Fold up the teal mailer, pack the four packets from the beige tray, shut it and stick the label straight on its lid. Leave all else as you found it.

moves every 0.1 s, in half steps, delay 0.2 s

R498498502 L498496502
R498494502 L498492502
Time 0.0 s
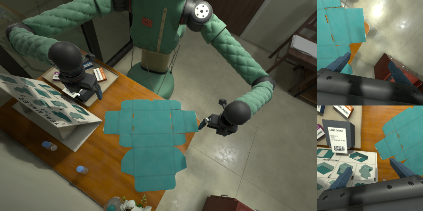C563 R442651335500600500598500478110e356648410 L585674309500600500598500478110e673670383

R500486502e504494496 L500486502e492494494
R500476504e504484496 L500476502e494482494
R498466504e504474496 L500464504e494474494
R498458504e506468494 L498456504e490470492
R498448502e506460494 L498448502e490462492
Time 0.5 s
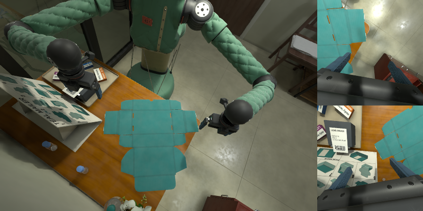C563 R443648335500600500598500478110e356646409 L585671309500600500598500478110e673668383

R500446502e506456494 L498446502e490458492
R500450502e506456494 L500448502e492458492
R498456502e504462494 L498454502e492464492
R498458502e504468494 L498458502e492468492
R498462502e506472494 L498462502e492472494
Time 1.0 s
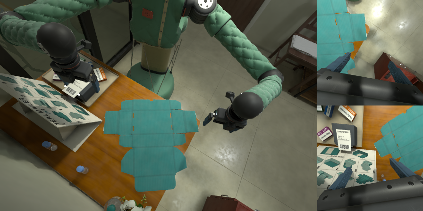C563 R443636335500600500598500478110e356634409 L585660309500600500598500478110e673657383

R498460502e506468494 L500460502e492468494
R498458504e504464496 L500458504e492466494
R498460504e504466496 L498458504e492466494
R500456504e506464494 L498454502e492464492
R500458502e506466494 L498456502e490466492
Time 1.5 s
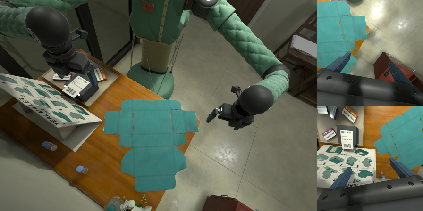C563 R442625335500600500598500478110e356624409 L585648309500600500598500478110e673647383

R498456502e506464494 L500456502e492466492
R498460502e504466496 L498460502e492468494
R498460504e504466496 L498460504e492466494
R498456504e506464494 L498454504e492464492
R498460504e506468494 L500458504e492468492
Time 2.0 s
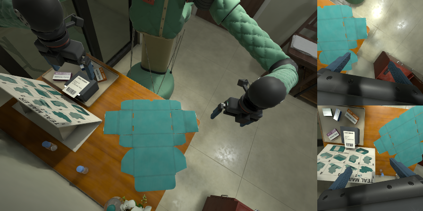C563 R442614335500600500598500478110e356613409 L585638309500600500598500478110e673636383

R500464502e506470494 L500462502e490472492
R500462502e506468494 L498460502e490470492
R498460502e506466494 L498458502e490466492
R498456504e506466494 L498458504e490466492
R498458504e506464494 L498458504e492464494
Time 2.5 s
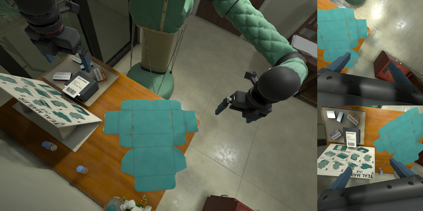C563 R443604335500600500598500478110e356603409 L585628309500600500598500478110e673626383

R498464504e504466496 L498464502e492464496
R498478502e504478496 L500476502e492476494
R500488502 L498484502e490494492
L498492502e492502492
Le492502492
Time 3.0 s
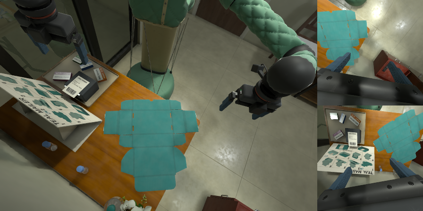C563 R442596335500600500597500478110e356593410 L585620309500600500598500478110e673616384

hold
R498494504
hold
R498496504 E488505
E462515
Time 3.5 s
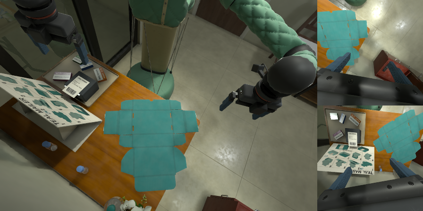C563 R443596335500600500598500478110e356593410 L585620309500600500598500478110e673615383

E428527
E402537
E393541
E405537
E436525
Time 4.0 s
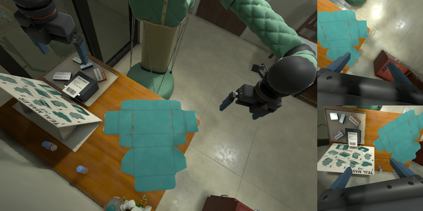C563 R443596335500600500598500478110e356593410 L585619309500600500598500478110e673615383

hold
hold
hold
hold
hold
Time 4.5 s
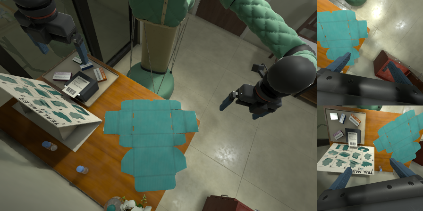C563 R443596335500600500598500478110e356593410 L585619309500600500598500478110e673615383

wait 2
B500503499
B500509496
B500516492
B500523489
B501529486
B501535484
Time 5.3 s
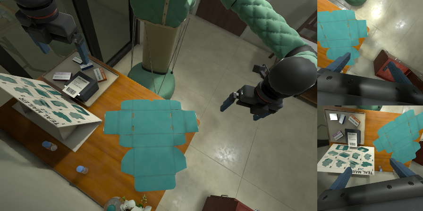C563 R443596335500600500597500477110e358593411 L586619307500600500597500477110e675615381

B501542481
B501547478
B502552476
L502498503 B502554475
B502556474
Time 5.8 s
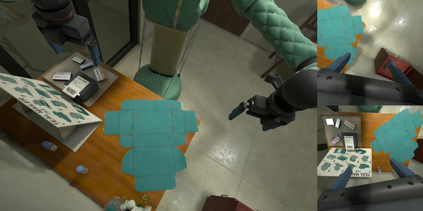C563 R452596335500600500595500470110e372593416 L592619298500600500596500470110e686615366

B502558474
B502560473
B502558473
B501557473
B501554475
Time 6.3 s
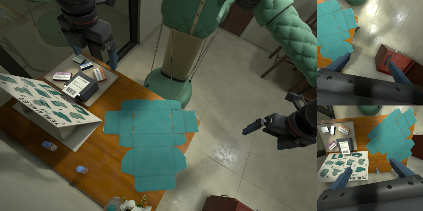C563 R466596334500600500592500461110e393593423 L602620283500600500592500461110e701615342

B502549477
B502545479
B501541481
B501536483
B500528487
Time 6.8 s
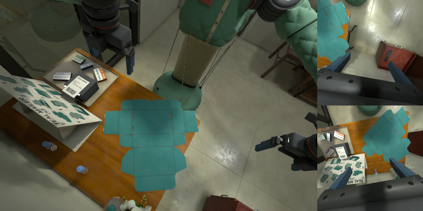C563 R477596332500600500588500453110e413593427 L608620269500600500588500453110e712615318

B500522490
B500515493
B500507497
hold
hold
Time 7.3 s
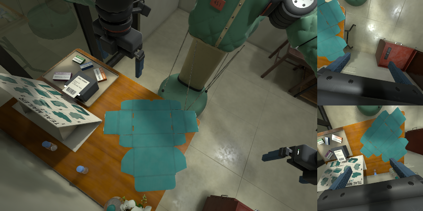C563 R484596331500600500586500449110e423593429 L611619262500600500586500449110e717615306

hold
hold
hold
hold
R502500504498502499500
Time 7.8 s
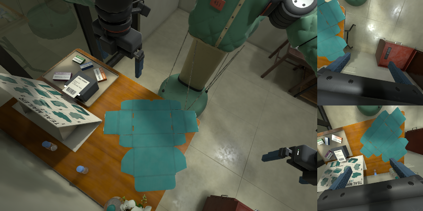C563 R483596331500600500586500449110e424593429 L611619262500600500586500449110e718615306

R505502504498504496500
R510502503498504493500e501506498
R514504501498506490500e500502500
R520504501496508489500e500504500
R527506501496510486500e501510498
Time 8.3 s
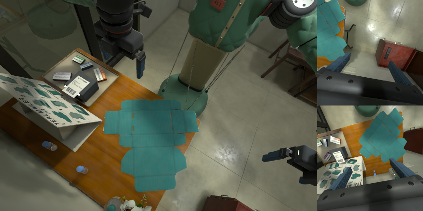C563 R485597331503600499585497447110e424594429 L611619262500600500586500449110e718615306

R531506499495512483500e501506498
R536510500496514479500e499508504
R537508502496516476500e498510509
R544504502497520475500e498508506
R549504503499522473500e499512504
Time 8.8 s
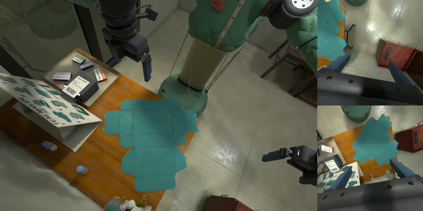C563 R493599330516599495578485439110e423594431 L611620262500600500586500449110e718615306

R553502504500524469500e497512510
R556496504502526466500e497510510
R557496505505528463500e496514515 L499498504
R559490506508530458500e496512515
R559484506511532455500e496508515
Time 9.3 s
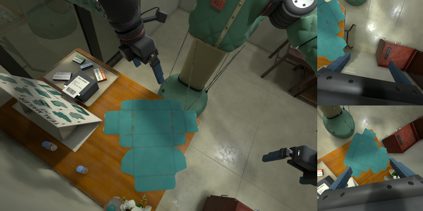C563 R506600330539591489557467425110e421595436 L611620262500600500586500449110e718615306

R561484508515534453500e497514513
R559474506519536451500e495516519
R555468506521536448500e496512517
R553466504527538445500e496516517
R544460502531538443500e495520522
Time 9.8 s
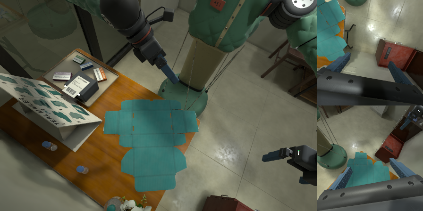C563 R522597331568571482516462409110e419596441 L611619262500600500586500449110e718615306

R540454499536538439500e495518522
R532450495539538436500e496514520
R523448488543536434500e497520516
R514444480547536430500e500520510
R503446471549534429500e499522507
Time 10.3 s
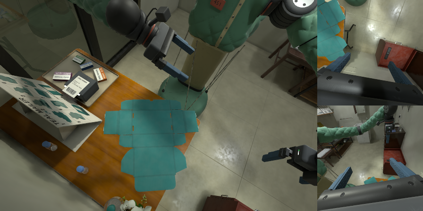C563 R534586330589535470469497405110e418598448 L611619262500600500586500449110e718615306

R490448464552534426500e503520500
R480456455554534423500e503522500
R466466450557532423500e505524494
R456478444560532422500
R447496439561534421500
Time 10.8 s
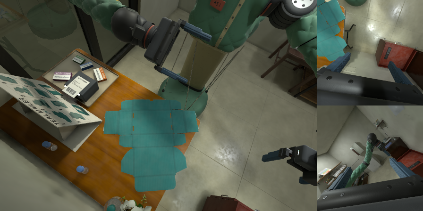C563 R535575322587499451460557428110e417600451 L611620262500600500586500449110e718615306

R441512437563534422500
R439532435563534422500
R442546435562532427500e511528473
R449560439561530434500e512526469
R457568445559528440500
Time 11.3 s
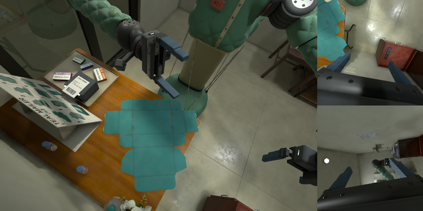C563 R520575304555483418513598488110e418604450 L611619262500600500586500449110e718615306

R466580452561528441500
R477584461558526447500e516514454
R485588470557524451500e517520457
R494596479560522454500e518516455
R496598492562524458500
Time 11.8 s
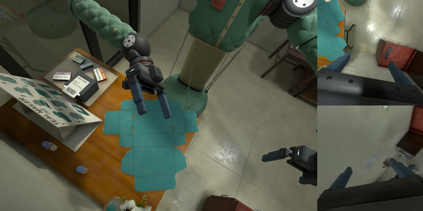C563 R510594289529510405565571527110e421609442 L611620262500600500586500449110e718615306

R502600504563524463500
R502600514565526467500
R500594526564526475500
R496588533561526482500
R493574538556524488500
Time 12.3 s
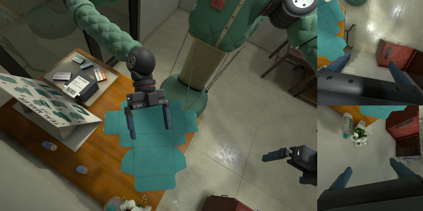C563 R509619286521549415589525537110e425611433 L611619262500600500586500449110e718615306

R490564544555522493500
R488552547551522497500
R490544548547520499500
R488534547543518501500
R487528548542516503500
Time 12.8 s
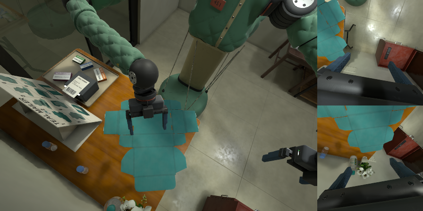C563 R507642297513587452598496518110e427608426 L611619262500600500586500449110e718615306

R489520545537516505500
R490514544535514505500
R492510542532512505500
R491506537527510504500e512506479
R492502535525508504500
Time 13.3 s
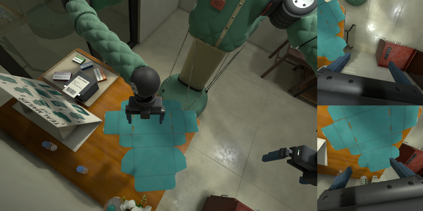C563 R504650308505599484600495500110e429605420 L611619262500600500586500449110e718615306

R493500531522508505500
R494498526519506505500
R495498522516504503500
R495498519513504503500
R496496515510504503500
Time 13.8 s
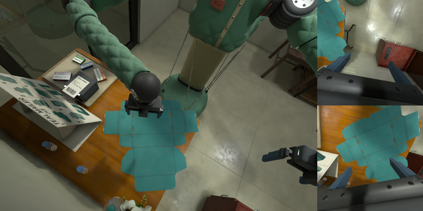C563 R502651317500600506600500492110e431604417 L611619262500600500586500449110e718615306

R498496512
R499496507503500500500
R499498504
hold
hold
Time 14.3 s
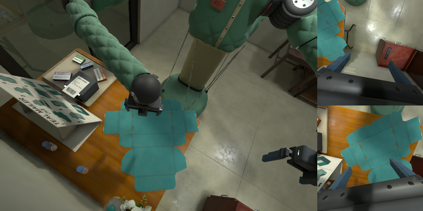C563 R502651319499599513599502490110e431604416 L611619262500600500586500449110e718615306

hold
hold
hold
R499494504
R499494507
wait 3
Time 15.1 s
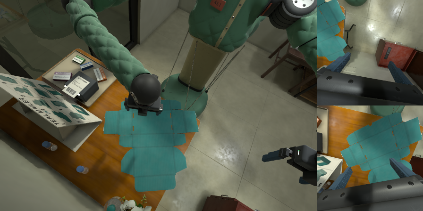C563 R502651320499599514599502490110e431604417 L611619262500600500586500449110e718615306

R504510501502500501470 L474518533500508500460e495486493
R507522501504498501500 L450538562500516500460e496466489
R507528503506496499500 L440546575500518500460e493462487
R507526503504496498500 L438544573500518500460e481466482
R509526502504498498500 L438546576500520500460e467490481
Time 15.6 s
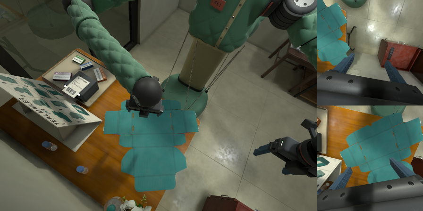C563 R503654320499599516600503491110e432605415 L604625270500600500582500443078e719611305

R509526502506498499500 L439548576500520500460e461518481
R509526502506496499500 L440550575502518501471
R509526502506496499500 L439546572502518501500
R509528502 L437546575500518500500
R509526502503498500500 L441546573499518502500
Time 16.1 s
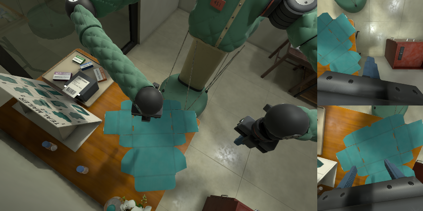C563 R505662320499598521600502494080e434608413 L588639289500600500571500430000e712609301

R509526502506496499500 L441546573499518502500
R509526502506496499500 L440546575500520500500
R509526502506496499500 L441546573500520500500
R506526502506498499500 L441546573500518500500
R509526502506498499500 L439546572500518500500e428538491
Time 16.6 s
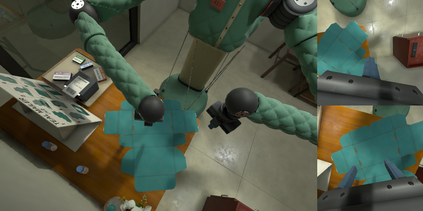C563 R507670319499597526600502497080e437613410 L572652308500600500557500418000e696620297

R510526503503496500500 L438548573502518501500
R509526502503496500500 L441546573502518501500
R507526501506498499500 L440546575500518500500
R507524501506498499500 L441546573500518500500
R509526502506496499500 L439548572500518500500
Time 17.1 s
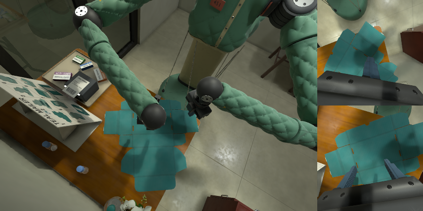C563 R510678319498595530600502500080e440617408 L556665327500600500543500410000e677630295

R510528503506496499500 L441548573499518502500
R509526502e517512483 L442544572499518502500
R509526502503496500500 L440546575500520500500
R509524502506496499500 L441546573500520500500e418530516
R509526502506496499500 L442548572500518500500
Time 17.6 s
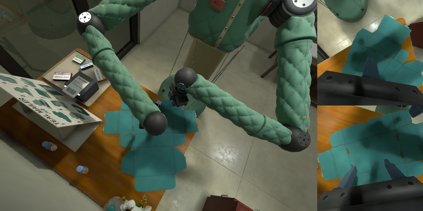C563 R512685319498594535600501502080e443620405 L539679345500600500527500404000e656641298

R510526500506498499500 L441548573502518501500
R510526500506498499500 L441546570500518503500
R510524500 L446542567499516502500
R506514502500498500500 L466524542500510500500
R503504503500498500500 L488508518
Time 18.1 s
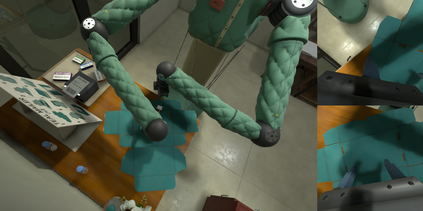C563 R514693319498592540600500505080e447624402 L525691362500600500511500401000e634650303

hold
hold
R503496500
hold
R504496498 L504494501
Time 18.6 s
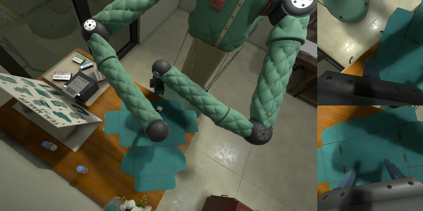C563 R515695319497591540600500506080e447625401 L520695368501600500507500400000e628652306

hold
hold
hold
R500514503 L500518500
R499530507 L500538497499502502500
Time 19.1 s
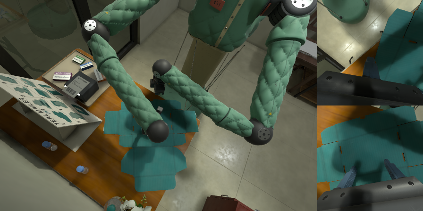C563 R515695319497591540600500506080e448625401 L521694368500600500507500400000e628652306

R501530506 L500538497
R500518503 L503524497
R503512503 L501516498
R503512503 L503512497
R502514501 L503506490
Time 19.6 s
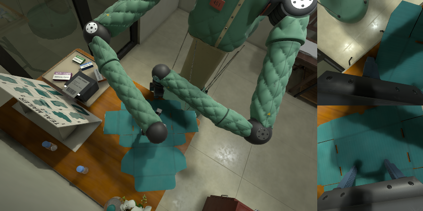C563 R515701319497591540600500506080e448628401 L520702367500600500506500400000e630655307

R502516501 L502500481
R502518501
L501498493
L501494493
L501488493
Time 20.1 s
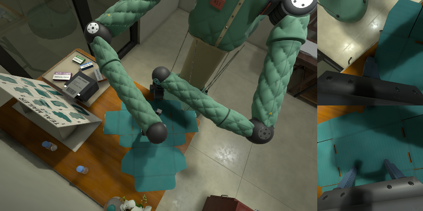C563 R515702319497592540600500506080e449629401 L521703365500600500506500400000e631655307

L500480490493498499500
L500474487484498500500e482474488
L501472483473500499500
L502470481466500498500
L503466471463500498500e458438476
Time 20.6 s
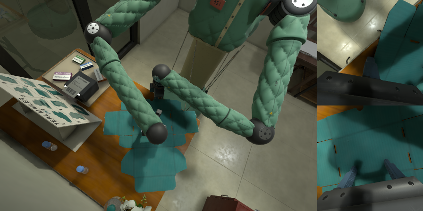C563 R515702319497592540600500506080e449629401 L521700364500600494507494400000e630653306

Re505504497 L504462457463500498500e459408465
R503498500500500500500 L502502504503500500500e505508504
hold
hold
hold
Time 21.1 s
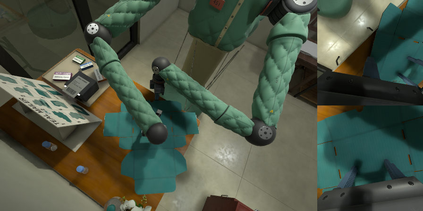C563 R515702318498592540600500506080e449629401 L521697362502598481506481402000e623644302

hold
R500502503 L500498513494500501500e487492497
R500506503500498500500 L501502518489500501500e471480497
R499510502 L499512517483500499500e460470496
R500514503 L499522507478498498500e457472499
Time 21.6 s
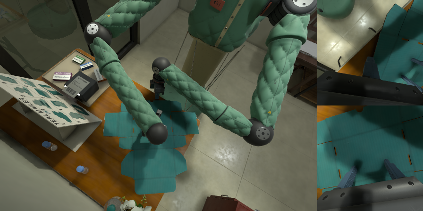C563 R515702318498592540600500506080e449629401 L521697363501598479506479402000e623646303

R500516503 L501528498476500498500e456466498
L502524491474500500500e453454495
L503512484483500499500e471464495
L504502480491500498500
L503494477
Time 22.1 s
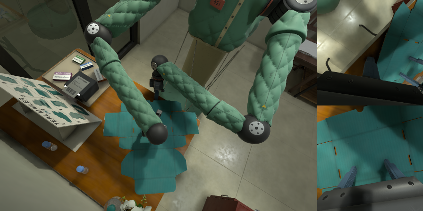C563 R515702318497592540600500506080e449629401 L521702364502591458506458409000e611637302

L504484480
L503474487e498462486
L503468484e494440479
L502466478e505448478
L505468471502500501500e519466482
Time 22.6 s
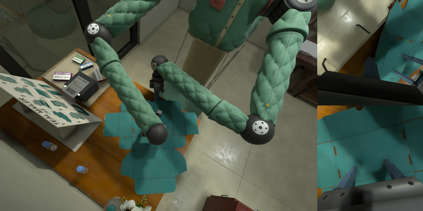C563 R515702318497592540600500506080e450629400 L521699360503590457506457410000e610631300

L512468453504500501500e542470477
L522470435504500501500e557468474
L534482430
L544492433
L547506438
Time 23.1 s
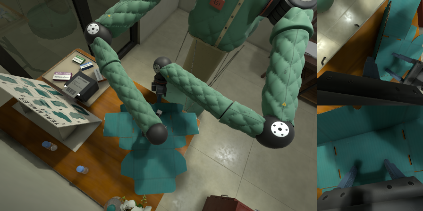C563 R515702318498592540600500506080e450629400 L524691349502591459506459409000e616620295

L543518440
L529522451
L515520466501498498500
L506520474508498499500
R499516507502498501500 L504526475516500500500e532508498
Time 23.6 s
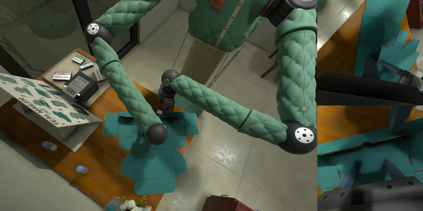C563 R515702318498592540600500506080e449629401 L532694335502591460506460409000e633617290

L504534475517500501500e531512500
L504540475516498500500
L505538478
L505536481
hold
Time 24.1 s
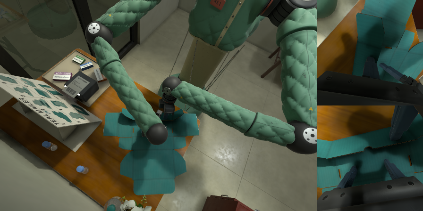C563 R515702318498592539600500506080e450629400 L533696333501596471505471404000e640618290

L504526485
L506488505493498499500
R499512507 L508458519488498498500
R497494503 L509434530494498501500
R493474505497500500500 L505426535504500501500e494472495
